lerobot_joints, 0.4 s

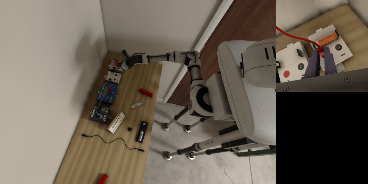R joints 99 85 -100 103 53 -48 45, 710 -431 80, 61 -31 -73, -45 -89 1, 11. Torso joints 655. Base. Camera 623 292 1036, -6 -45 -89, -100 -3 8
{"j1.pos": 99.1, "j2.pos": 85.2, "j3.pos": -99.7, "j4.pos": 103.5, "j5.pos": 53.5, "j6.pos": -47.6, "j7.pos": 45.2, "grip.pos": 10, "t1.pos": 655.0, "forward.pos": 0.0, "left.pos": 0.0, "turn_left.pos": 0.0}

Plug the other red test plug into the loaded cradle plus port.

{"j1.pos": 99.3, "j2.pos": 84.2, "j3.pos": -100.1, "j4.pos": 103.0, "j5.pos": 52.8, "j6.pos": -46.8, "j7.pos": 45.1, "grip.pos": 0, "t1.pos": 655.0, "forward.pos": 0.2, "left.pos": 0.0, "turn_left.pos": 0.0}
